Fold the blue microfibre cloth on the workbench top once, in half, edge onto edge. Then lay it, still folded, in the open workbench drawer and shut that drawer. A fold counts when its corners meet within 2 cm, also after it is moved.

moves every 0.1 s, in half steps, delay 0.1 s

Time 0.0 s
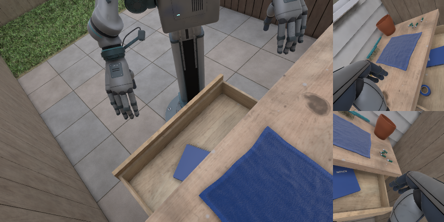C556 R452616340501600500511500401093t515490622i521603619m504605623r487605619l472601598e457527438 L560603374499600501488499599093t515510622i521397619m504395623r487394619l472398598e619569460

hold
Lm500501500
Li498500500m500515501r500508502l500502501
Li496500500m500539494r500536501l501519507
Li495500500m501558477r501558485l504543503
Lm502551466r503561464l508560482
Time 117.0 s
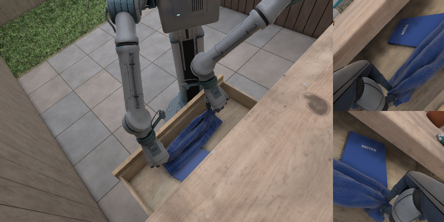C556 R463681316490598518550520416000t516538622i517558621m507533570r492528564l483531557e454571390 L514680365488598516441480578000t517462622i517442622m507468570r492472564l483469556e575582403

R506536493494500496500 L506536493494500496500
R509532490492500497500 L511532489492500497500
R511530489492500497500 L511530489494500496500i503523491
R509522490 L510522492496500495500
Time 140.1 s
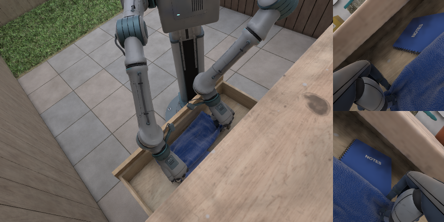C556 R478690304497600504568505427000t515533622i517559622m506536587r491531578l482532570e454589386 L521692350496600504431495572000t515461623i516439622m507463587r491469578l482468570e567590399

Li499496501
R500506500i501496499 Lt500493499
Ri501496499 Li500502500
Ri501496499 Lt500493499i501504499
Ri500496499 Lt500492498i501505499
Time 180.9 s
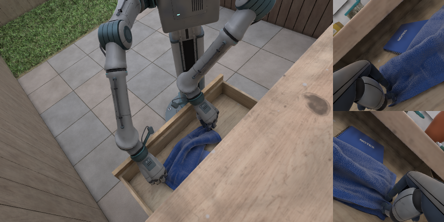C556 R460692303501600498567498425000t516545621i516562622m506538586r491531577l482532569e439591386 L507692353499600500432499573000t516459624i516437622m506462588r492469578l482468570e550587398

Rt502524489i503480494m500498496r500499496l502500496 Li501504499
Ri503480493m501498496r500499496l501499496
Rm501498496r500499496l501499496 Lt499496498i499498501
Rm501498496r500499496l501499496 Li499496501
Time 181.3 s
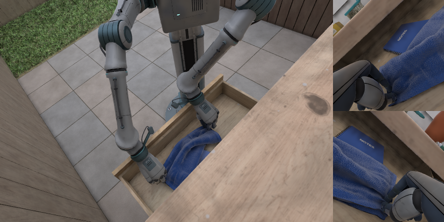C556 R460692303501600498567498425000t517546622i516561622m506537584r492530573l484531563e439591386 L507692353500600500432499573000t516459624i516439622m506462588r492469578l482468570e550587398

R502504499m500498496r500499496 Li499497501
Rr500499496 Lt499497499i500502500
Rm500498496r500499496l500501499 Li500504499
Rr500500496l500501499
Rm501499496r500500496l500501499 Li500504499
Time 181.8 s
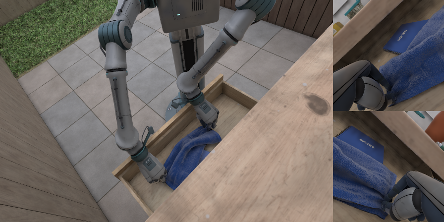C556 R460692303501600498567498425000t517547622i517562622m506537582r492528568l484530558e439591386 L507692353500600500432500573000t516459624i516439622m506462587r492469578l482468570e550587398

Rl500501499 Li500497500
Rm500499496r500500497
Rm500499496
Li499496501
Rm501499496r500501498 Lt499497498i499493501
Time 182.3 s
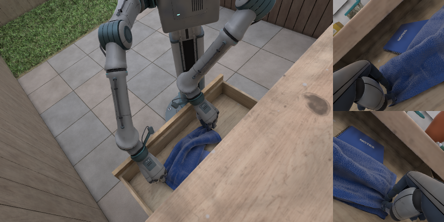C556 R460692303501600498567498425000t517547622i517562622m506538580r492528565l483531556e439591386 L507692353500600500432499573000t516459624i516437622m506462587r492469578l482468570e550587398

Lt500488495i500501500m500502498r500500498l501500499
Rm500499496 Lt502479491i502512497m500502496r500501496l501501497
Lt502475488i503519495l502501496
Lm501502496r500501496l502501496
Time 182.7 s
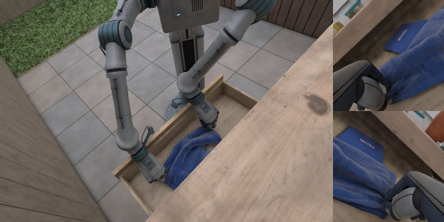C556 R460692303501600498567498425000t517547622i517562622m506537578r492529564l483531556e439591386 L507692353500600500432500573000t517454621i516437622m506463586r492469577l482468569e550587398

Rm501498498 Lm501502496r500501496l502500496
Rm501498498 Lm501502496r500501496l501500496
Lm500502496r500501496l501501496
Rm500499497 Lm500502496r500501496l501501496
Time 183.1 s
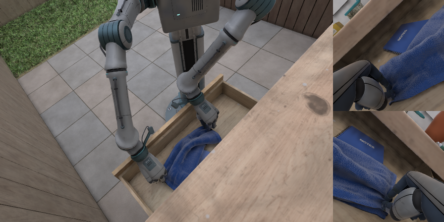C556 R460692303501600498567498425000t517547622i517562622m507536576r492529564l483531556e439591386 L507692353500600500432500573000t517453621i516437622m506462584r492471572l483469564e550587398

Lm500502496r500501496l501500497
Lr500501496l500500498
Rm500498498 Lm501502496r500501496l500499498
Lr500500496
Rm501498498 Lm501501496l500499498
Rm501499497
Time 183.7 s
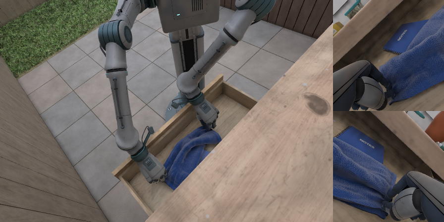C556 R460692303501600498567498425000t517547622i517562622m506535575r492529564l483531556e439591386 L507692353500600500432500573000t517453621i516437622m506463582r492472566l483469558e550587398

Lr500499498
Lm500501496r500499498
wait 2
Lm500501496
Lm500501496
Lm501501496
hold
Lm501501497
hold
R500498500 L501498497
R502492499 L501490497m500502497
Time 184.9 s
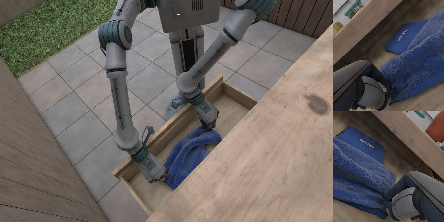C556 R460692303501600498567498425000t517547622i517562622m507535574r492529564l483531556e439591386 L507692353500600500432500573000t517453621i516437622m507463577r492471564l483469556e550587398

R503480497 L502478495
R507468495 L503468492
R507462497 L504464494
R506466498 L502466495m500501497
